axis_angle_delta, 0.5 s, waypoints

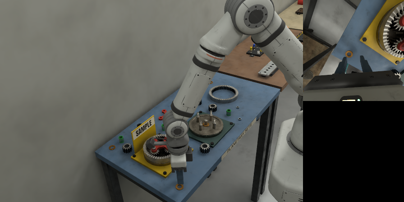R 445 236 42, -1 -1 -100, 40 -92 1, 41. Base. Camera 143 882 814, 42 -72 -54, -89 -44 -11

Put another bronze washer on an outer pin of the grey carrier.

position: 0.0 1.4 -1.1; rotation: 0.99 -0.09 -0.14 0.5
base: 0.0 0.0 0.0
